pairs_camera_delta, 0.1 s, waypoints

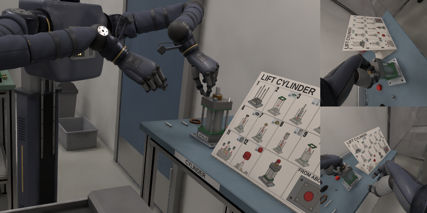R -4 -62 1075, 41 58 70, 73 24 -64, 11, tips 15 28 124, 15 65 125, 6 43 74, -10 40 66, -21 39 59. L 152 -49 1221, 17 87 47, -67 -25 70, 1, tips 17 -35 124, 16 -57 125, 7 -45 62, -10 -43 56, -22 -42 51. Base. Camera 427, 9 -96 -26

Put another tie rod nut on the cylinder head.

R: position x=+1 y=+0 z=+0 rotation rx=-0.4 ry=+0.0 rz=+0.4 grip=+1 thumb thumb_x=+0 thumb_y=+0 thumb_z=+0 index index_x=+0 index_y=+0 index_z=+0 middle middle_x=+0 middle_y=+0 middle_z=+0 little little_x=-1 little_y=+0 little_z=+0 | L: position x=+0 y=+1 z=+2 rotation rx=-1.1 ry=+12.0 rz=+3.3 grip=-1 thumb thumb_x=+0 thumb_y=-14 thumb_z=-5 index index_x=+3 index_y=+14 index_z=-5 ring ring_x=+0 ring_y=+0 ring_z=+0 little little_x=+0 little_y=+0 little_z=+0 | base forward=+0 left=+0 turn_left=+0.0
